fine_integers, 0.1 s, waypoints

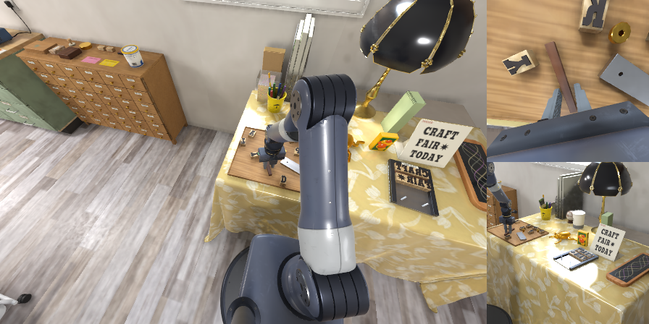R 493 181 21, 1 0 -100, 41 -91 0, 27. Base. Camera 10 173 751, 54 15 -83, 26 -96 0
49350,18052,2137,-30702,-6516,-125,2695,0,0,0

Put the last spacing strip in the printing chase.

49334,18043,2152,-30703,-6518,-124,895,1,42,0
